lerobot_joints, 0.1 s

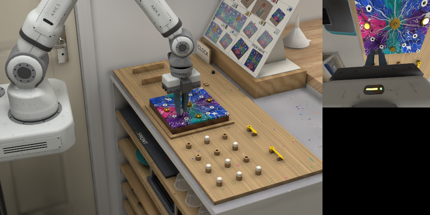R joints 11 28 118 -1 34 70, 507 -87 91, -1 0 -100, 99 16 -1, 12. Torso joints 555. Base. Camera 115 -1494 952, 20 84 -51, 97 -24 -2
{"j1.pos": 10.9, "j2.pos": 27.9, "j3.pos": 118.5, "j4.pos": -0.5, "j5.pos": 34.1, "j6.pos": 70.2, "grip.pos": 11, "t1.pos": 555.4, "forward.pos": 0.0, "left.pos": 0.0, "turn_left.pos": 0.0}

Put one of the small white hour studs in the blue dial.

{"j1.pos": 2.9, "j2.pos": 27.1, "j3.pos": 120.0, "j4.pos": 0.2, "j5.pos": 33.4, "j6.pos": 77.5, "grip.pos": 0, "t1.pos": 555.4, "forward.pos": 0.1, "left.pos": 0.0, "turn_left.pos": 0.0}
